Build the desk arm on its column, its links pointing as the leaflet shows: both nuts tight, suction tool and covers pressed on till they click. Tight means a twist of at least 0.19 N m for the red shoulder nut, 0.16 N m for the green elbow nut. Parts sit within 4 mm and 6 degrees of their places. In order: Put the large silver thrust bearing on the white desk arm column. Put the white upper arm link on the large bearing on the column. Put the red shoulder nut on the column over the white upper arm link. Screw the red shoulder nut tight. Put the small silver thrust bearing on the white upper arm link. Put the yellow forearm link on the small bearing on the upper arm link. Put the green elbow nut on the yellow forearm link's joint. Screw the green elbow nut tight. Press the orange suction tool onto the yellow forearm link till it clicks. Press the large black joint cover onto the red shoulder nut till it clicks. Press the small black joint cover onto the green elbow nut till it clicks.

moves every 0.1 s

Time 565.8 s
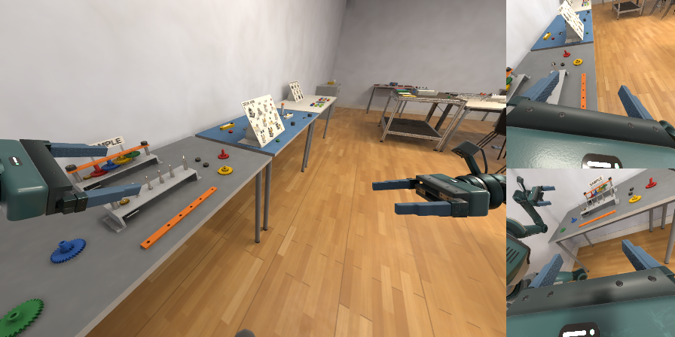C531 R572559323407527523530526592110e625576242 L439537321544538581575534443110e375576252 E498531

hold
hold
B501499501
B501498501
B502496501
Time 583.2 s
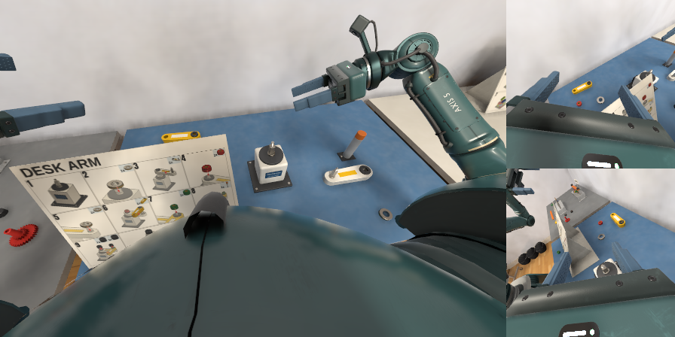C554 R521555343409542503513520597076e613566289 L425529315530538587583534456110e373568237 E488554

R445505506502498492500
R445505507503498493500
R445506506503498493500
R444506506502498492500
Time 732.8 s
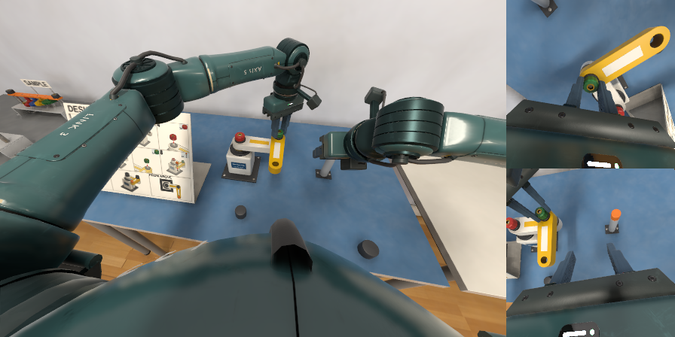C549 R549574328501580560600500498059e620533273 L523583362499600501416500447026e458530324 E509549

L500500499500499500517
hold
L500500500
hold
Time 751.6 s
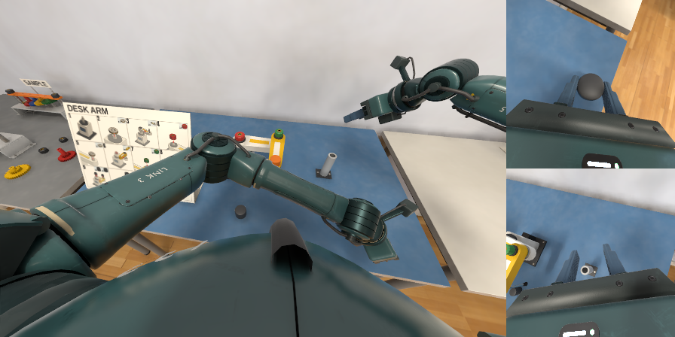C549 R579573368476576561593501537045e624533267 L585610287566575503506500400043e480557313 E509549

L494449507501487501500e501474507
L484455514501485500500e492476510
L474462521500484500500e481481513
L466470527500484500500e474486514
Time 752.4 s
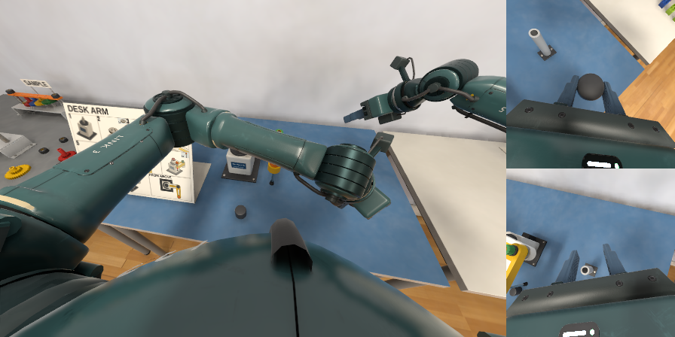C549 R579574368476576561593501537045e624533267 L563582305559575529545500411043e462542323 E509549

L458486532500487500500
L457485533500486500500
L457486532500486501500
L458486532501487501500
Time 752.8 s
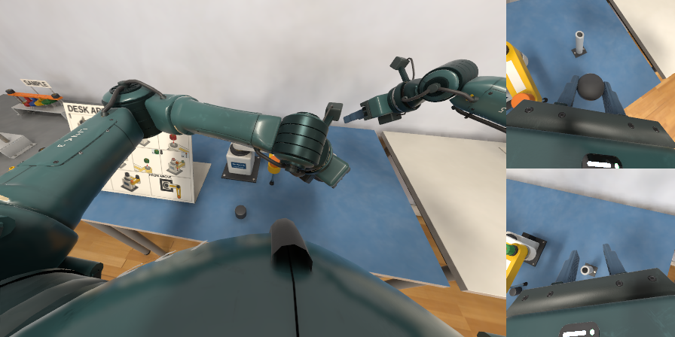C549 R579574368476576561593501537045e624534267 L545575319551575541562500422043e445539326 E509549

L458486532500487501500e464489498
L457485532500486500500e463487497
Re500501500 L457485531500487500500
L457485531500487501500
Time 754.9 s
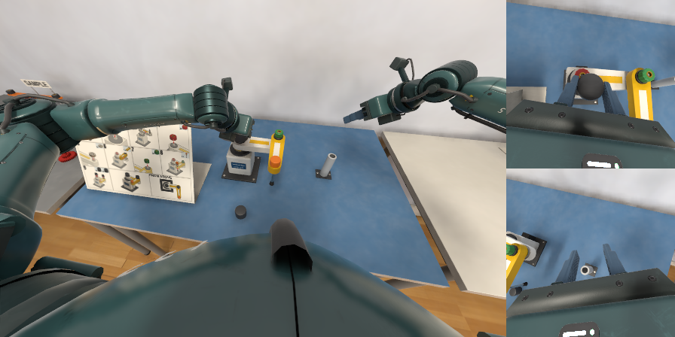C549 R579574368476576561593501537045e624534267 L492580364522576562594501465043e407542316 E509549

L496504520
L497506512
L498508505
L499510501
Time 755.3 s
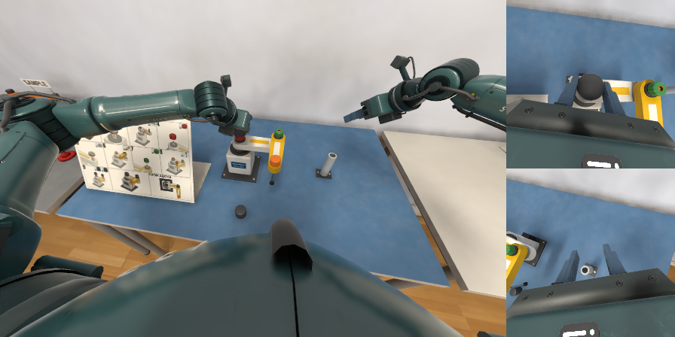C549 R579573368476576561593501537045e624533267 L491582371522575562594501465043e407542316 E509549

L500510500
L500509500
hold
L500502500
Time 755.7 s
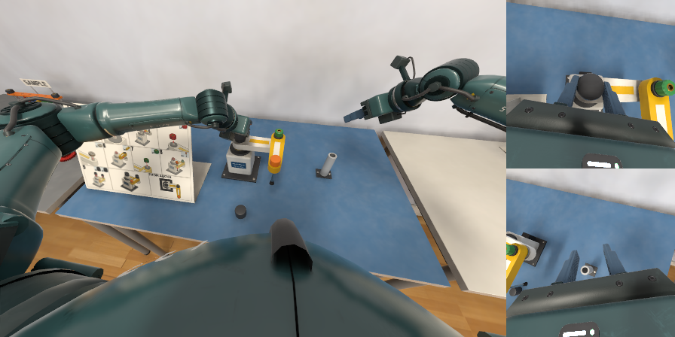C549 R579573368476576561593501537045e624533267 L491586371522575562594502465043e407543316 E509549

hold
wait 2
L500501499
L500504499
L500506500
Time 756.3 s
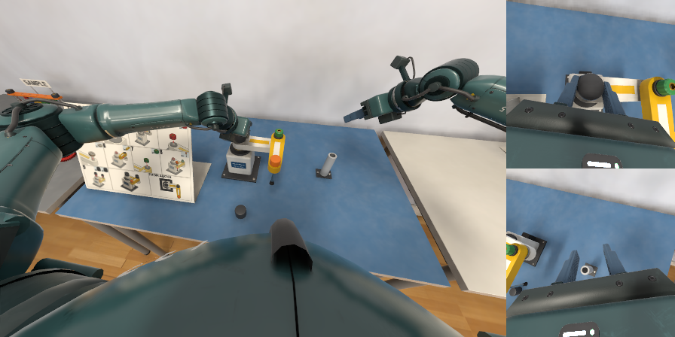C549 R579573368476576561593501537045e624533267 L491587371522575562594502465043e407544316 E509549

L500507501
L500506500
L500504500
hold
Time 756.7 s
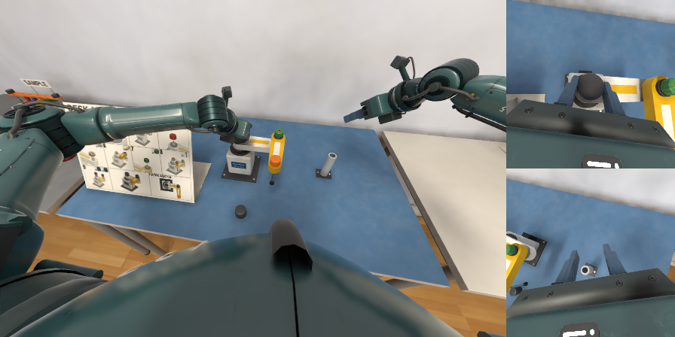C549 R579573368476576561593501537045e624533267 L491588371522575562594501465043e407545316 E509549

L500503500501500500500
hold
hold
L500500500500500500500
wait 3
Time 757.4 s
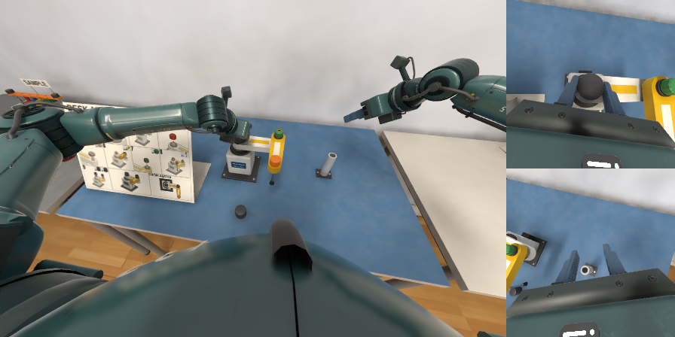C549 R579573368476576561593501537045e624533267 L491588371522575562594501465043e407545315 E509549

L500500500500500500518
hold
hold
hold
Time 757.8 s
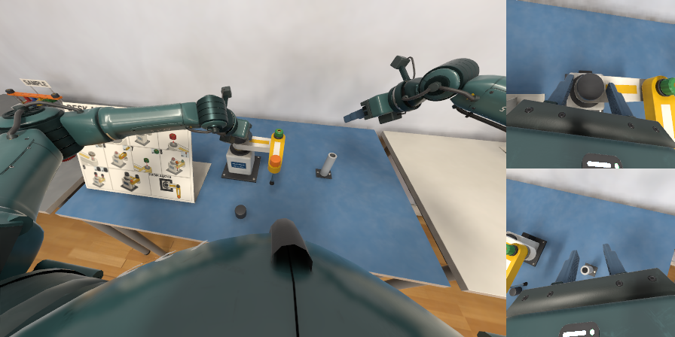C549 R579573368476576561593501537045e624533267 L491588371522575562594501465061e407545315 E509549

hold
hold
R485498499500498500519 L500488500
R469496497500496500500 L500473501
R456494494500495500500 L500460501
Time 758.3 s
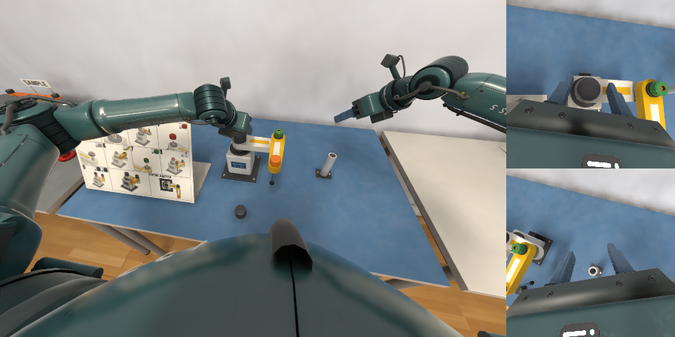C549 R572572368474576560592501539060e623533269 L491583371522575562594501465061e406543316 E509549

R449494491500494500500 L499453500500501501500
R445494487500493500500 L494449498499502501500
R446494484500492500500 L485452495
R447494479500492500500e488492514 L470463492499502500500e475482484
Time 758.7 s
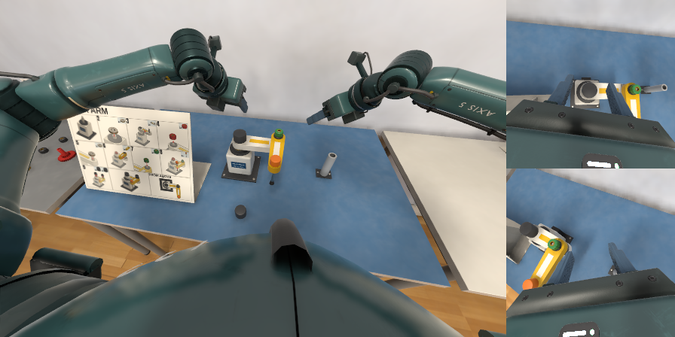C549 R547570361467576556587501550064e618532276 L486560369523576561593501463061e404534315 E509549

R449493475500493500500 L458476489499502500500e464489474
R451493470500493500500 L450486487499502500500e460497467
R454495466500492500500 L448493486e462499463
R459495462500492500500 L449497486499501500500
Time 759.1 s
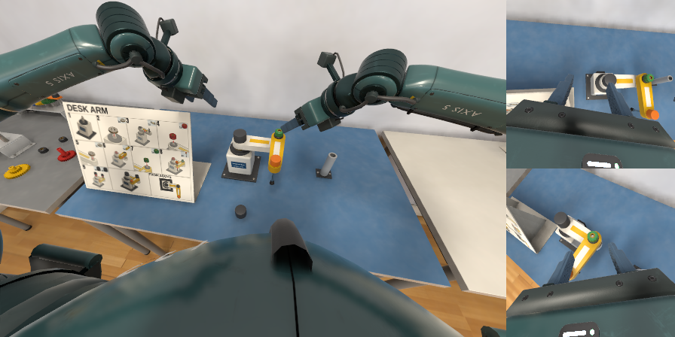C549 R526567348461576552580500559064e613528281 L465554364525576560592501461061e388531301 E509549

R462496458500493500500 L448498486498502500500
R465496456500493500500 L448498486
R467497455500493500500 L448498486499501501500
R468503454499492500500e486496511 L448498486499502501500
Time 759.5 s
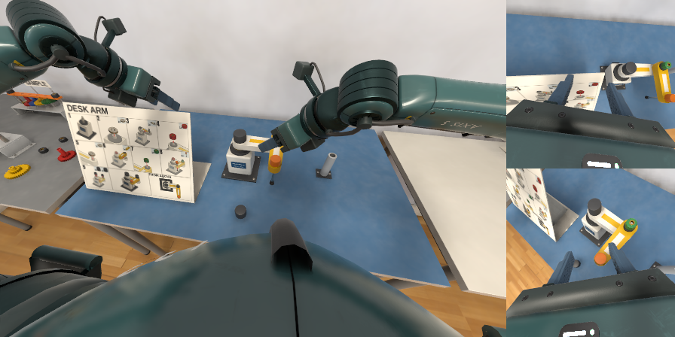C549 R512565331457576549575500566064e609527285 L444553358525577558591501459061e374532282 E509549

R469511457499491500500e483500513 L449498486
R471525464500491500500e484509514 L452498488499501500500
R475539473500491500500 L458499489499501500500
R483549484499491500500 L469499492499501500500
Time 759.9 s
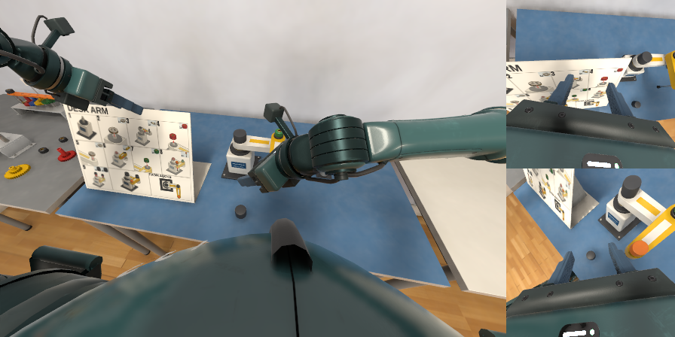C549 R500576315451576542565500576064e602531291 L424553353527578556590501457061e368533263 E509549

R489553494500492500500 L481499495
R493555500500493500500e494532501 L491500498
R494555502500493500500
R495552503500493500500
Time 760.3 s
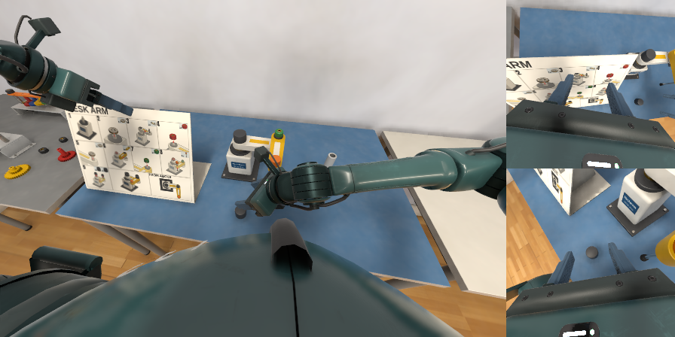C549 R496599314446576536556500583064e599545292 L418553352527578556590500456061e367533259 E509549

R496546502500494500500
R497534501500496499500
R498521501e496509500
R500510501500499500500
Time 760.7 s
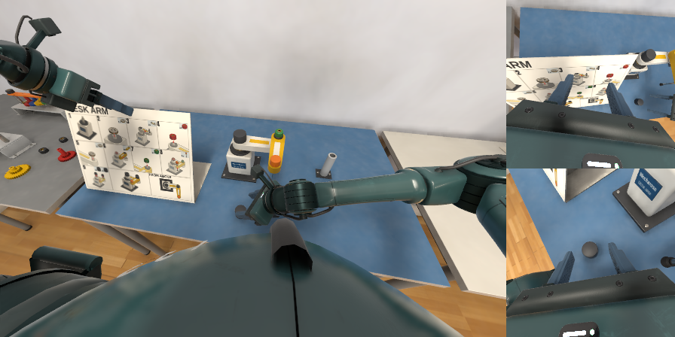C549 R494615314445577532551500586064e597554291 L418553352527578556590500456061e367533260 E509549

R500503500
hold
hold
R493508502
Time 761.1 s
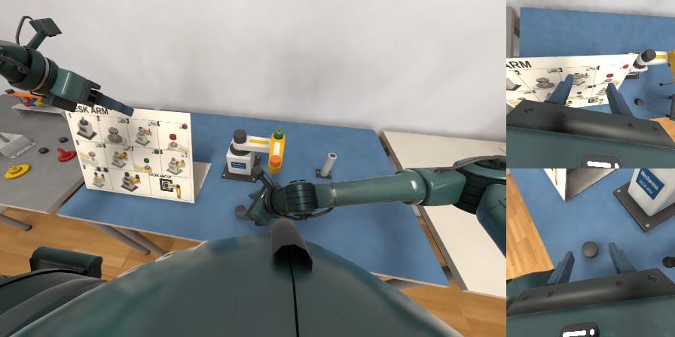C549 R494616314444576532550500587064e597555291 L418553352527579556590500456061e367533260 E509549

R487517504
R487522504499500500500
R492522503499500500486
R496519501
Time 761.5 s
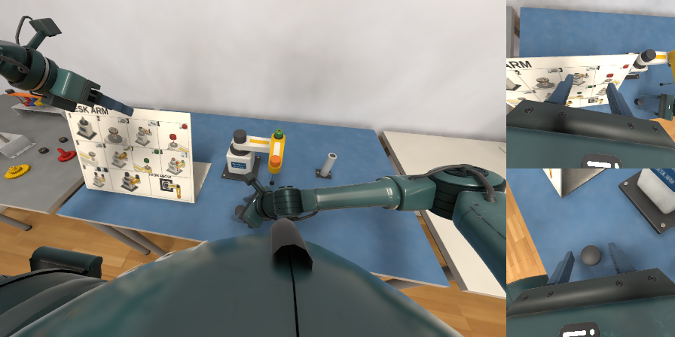C549 R489625316444577531550501587060e592561292 L418553352527579556590500456061e367533259 E509549

R499515500e496506500
R500508500e498501501
Re499501500
hold
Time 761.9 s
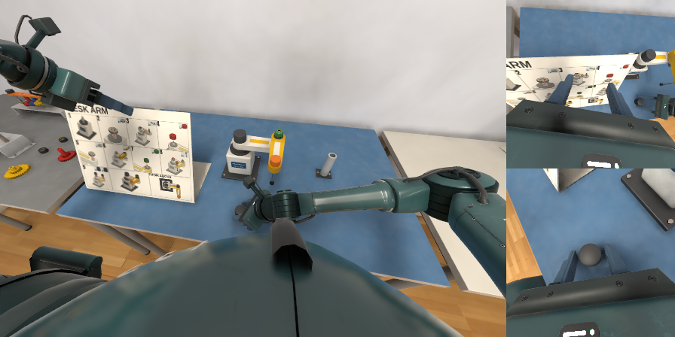C549 R489628316444577531550501587050e591563292 L418552352527578556590500456061e367533260 E509549

hold
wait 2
R500500500500500500460
R500500500500500500460
R500500500500500500460
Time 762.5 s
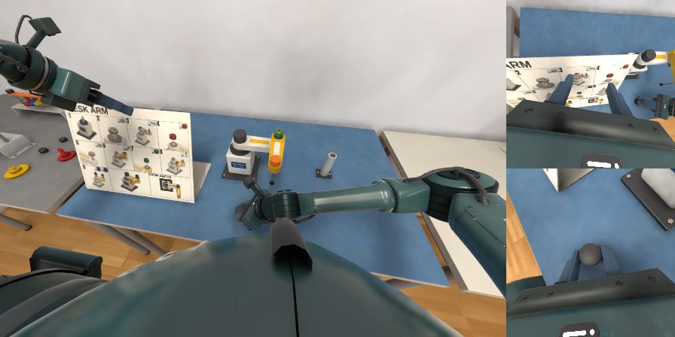C549 R489628316444577531550501587038e591563292 L418552352527578556590500456061e367533260 E509549

R500500500500500500462
hold
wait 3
R500487500
R500472500500501500500
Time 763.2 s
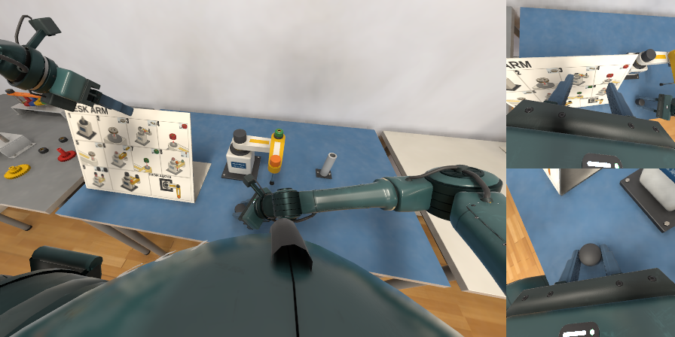C549 R489626316444577531550501587037e591562292 L418553352527579556590500456061e367533260 E509549

R500460500500504500500
R500454501500508500500e501479507
R501450501500512500500e497478508
R501447502501515500500e494478509
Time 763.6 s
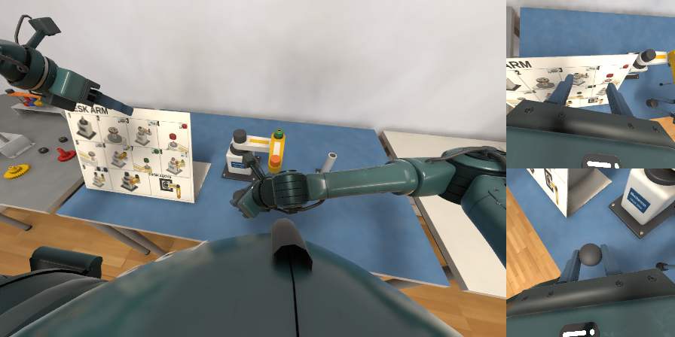C549 R489604316449577539562501579037e592553295 L418552352527578556590500456061e367533260 E509549

R503447504500517500500e492479509
R506449507500518501500e491477508
R511453515500519501500e494476506
R518457523500520500500e498475504
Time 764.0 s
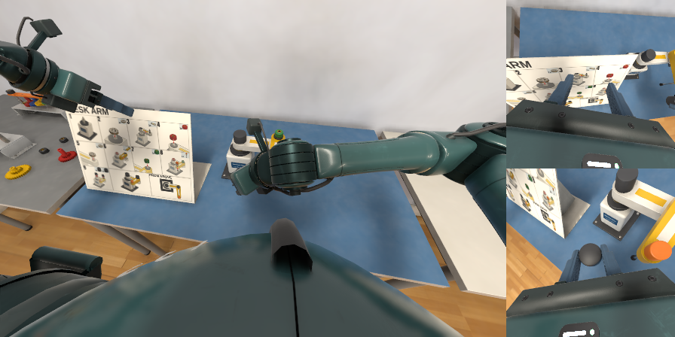C549 R492585320460576551579501561037e589544298 L418553352527578556590500456061e367533259 E509549

R525466531500520500500e505480500
R529475537501519500500e510485497
R532482542501518500500e511488496
R533488542500517500500
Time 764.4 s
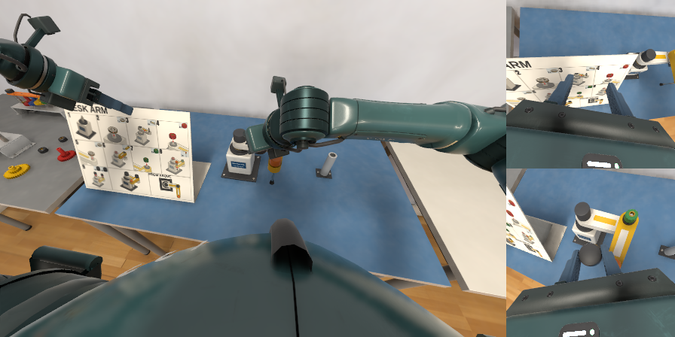C549 R504572336476576560593500536037e592535297 L418552352527578556590500456061e367533260 E509549

R531494538500515500500
R526499533501512500500
R517506522501508500500
R508510510500504500500
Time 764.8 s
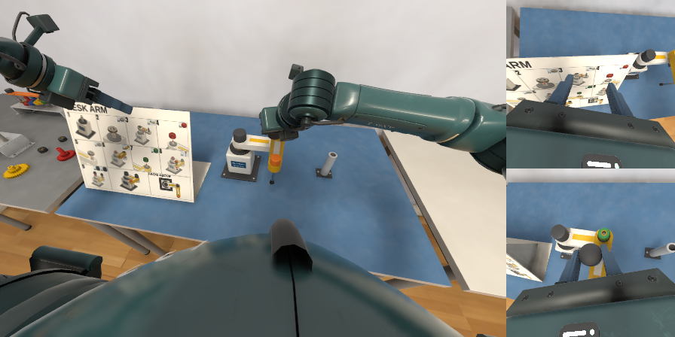C549 R516572350488576564598501518037e595535296 L418552352527578556590500456061e367533260 E509549

R502507503
hold
hold
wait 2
R504501510
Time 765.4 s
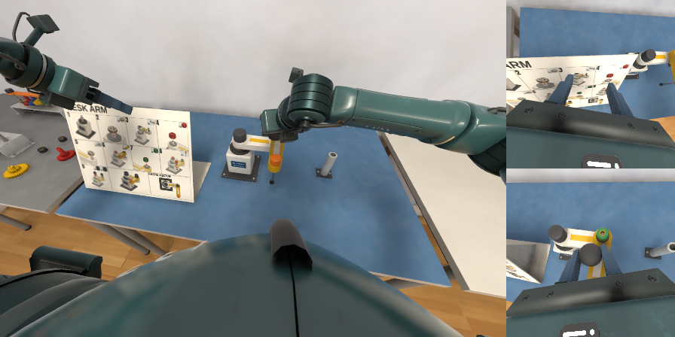C549 R516573350488576564598501518037e595536296 L418552352527579556590500456061e367533260 E509549

R508501521
R511501526 L500500500
R510501526501500500500
R507504519
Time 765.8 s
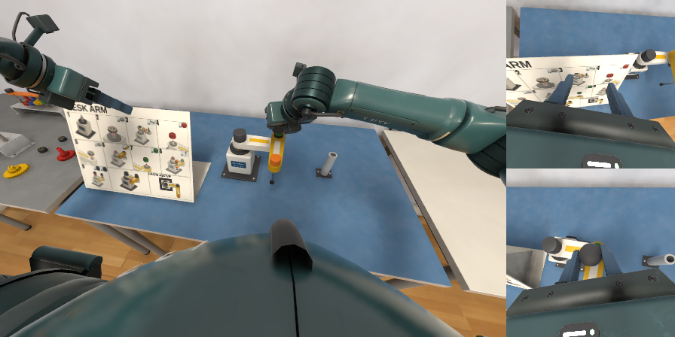C549 R520574360488576564598500518037e596537295 L418552352527579556590500456061e367533260 E509549

R504507511e500500500
R502509505
R501509502
R500510500
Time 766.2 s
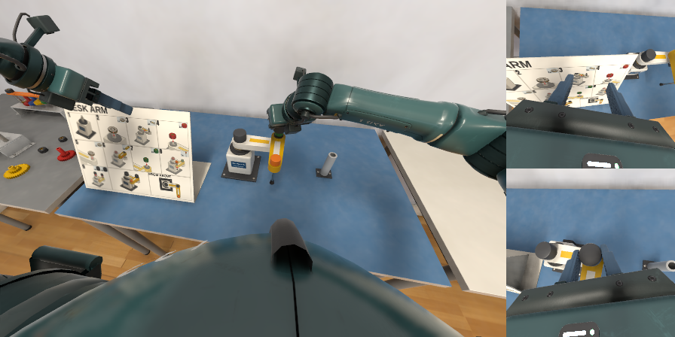C549 R521577363488575565598500518037e596538295 L418552352527578556590500456061e367533260 E509549

R500509500
R500506500
hold
hold
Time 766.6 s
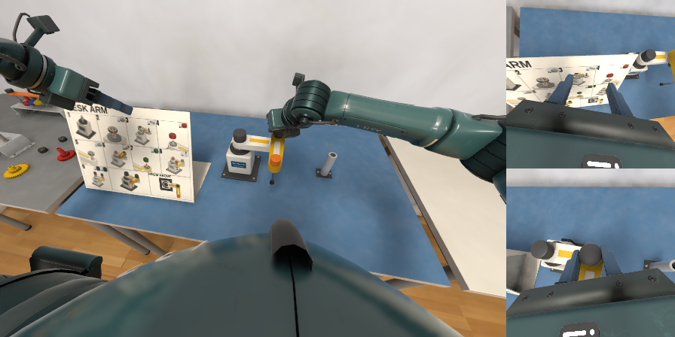C549 R521580363488575565598500518037e596540295 L418552352527579556590500456061e367533260 E509549

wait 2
R500501500
R500504500
R500506500
R500507500
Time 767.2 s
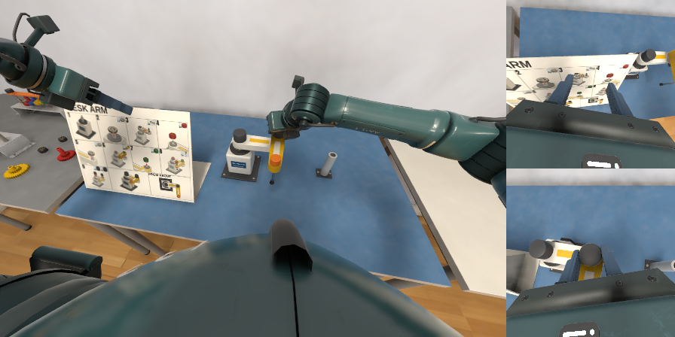C549 R521582363488575565598500518037e596540295 L418552352527579556590500456061e367533260 E509549

R500507500
hold
R500503500
hold
hold
R500500500
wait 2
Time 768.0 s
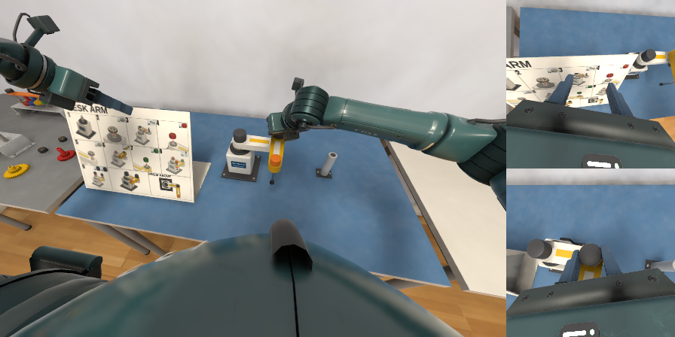C549 R521583363488575565598500518037e596541295 L418552352527578556590500456061e367533260 E509549

hold
R500500500500500500516
hold
hold
hold
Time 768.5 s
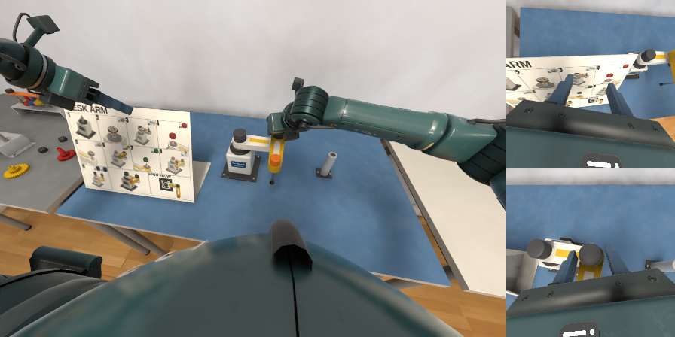C549 R521583363488575565598500518053e596541295 L418552352527578556590500456061e367533260 E509549

hold
hold
R500489500
R500476500
R502464499500499500500
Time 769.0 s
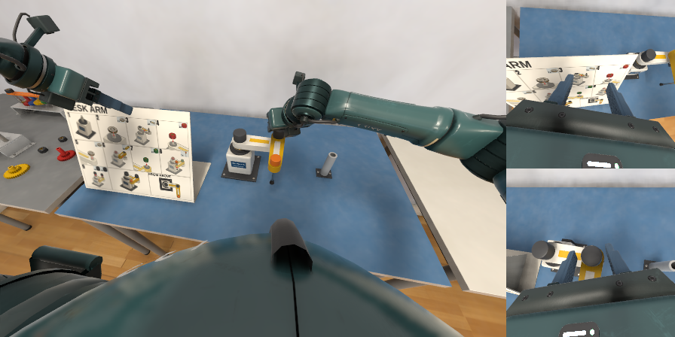C549 R521578363488575565598500518053e596539295 L418552352527579556590500456061e367533260 E509549

R508461496499497500500
R524472492499496500500
R540488488499495499500
R547500486499495499500e541500468
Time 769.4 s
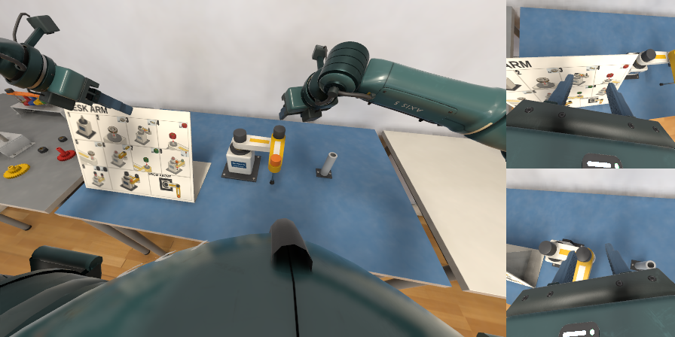C549 R529566361485576563598500522053e605534289 L418552352527578556590500456061e367533260 E509549

R548506485499495500500e539503465
R548508485499496500500e536503463
R548508485499496499500
R548508486499496499500
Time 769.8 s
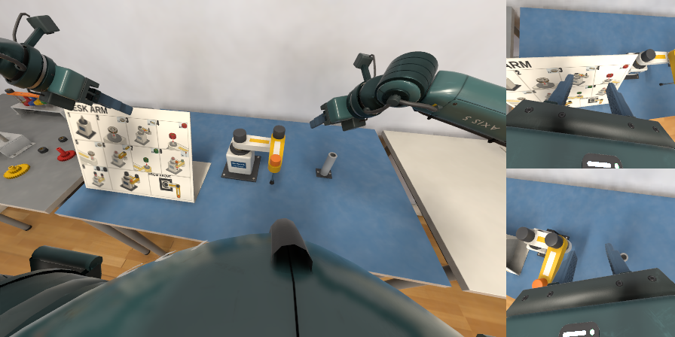C549 R552569353481577561596500530053e620535273 L418552352527578556590500456061e367533260 E509549

R547508486499496500500
R542508487499496500500
R537506489500496499500
R527505492
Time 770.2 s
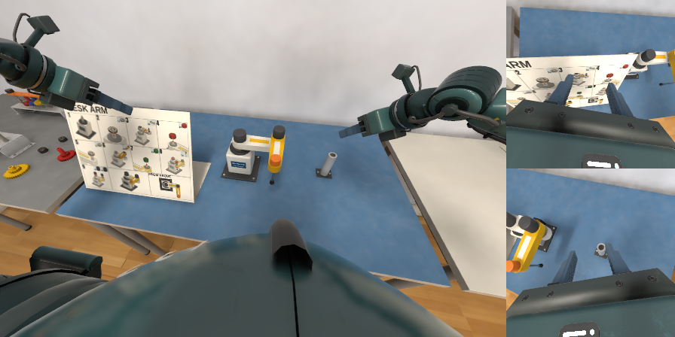C549 R570572347478577559593500535053e629537256 L418552352527578556590500456061e367533260 E509549

R518503494499499500500
R508502497
hold
hold
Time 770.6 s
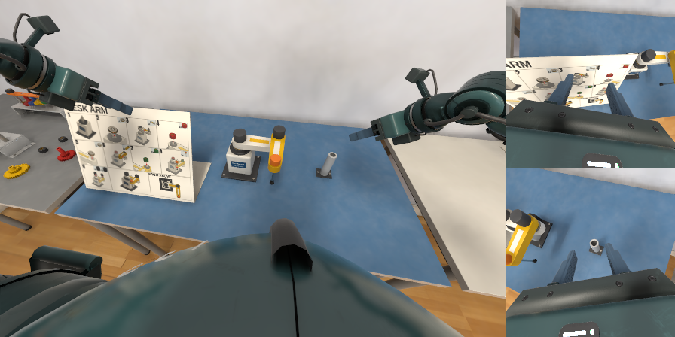C549 R575573345477578558593500536053e631537252 L418552352527578556590500456061e367533260 E509549

hold
hold
hold
hold
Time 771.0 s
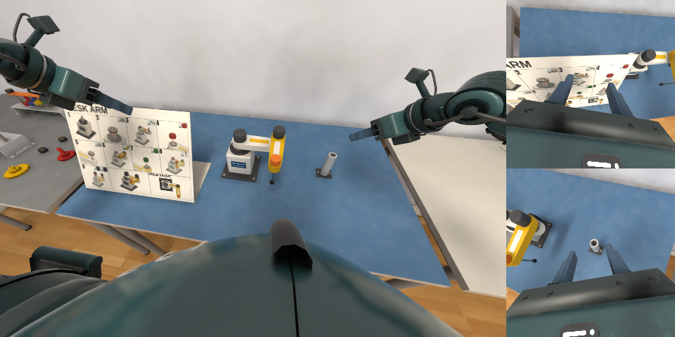C549 R575573346477578558593500536053e631537252 L418552352527579556590500456061e367533260 E509549

hold
hold
hold
hold
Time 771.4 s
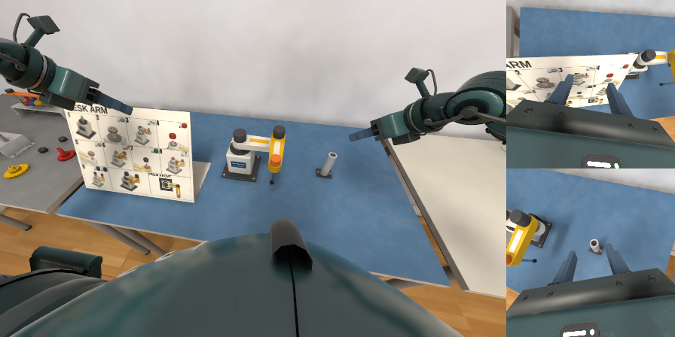C549 R575573346477578558593500536053e631537252 L418552352527578556590500456061e367533260 E509549

done
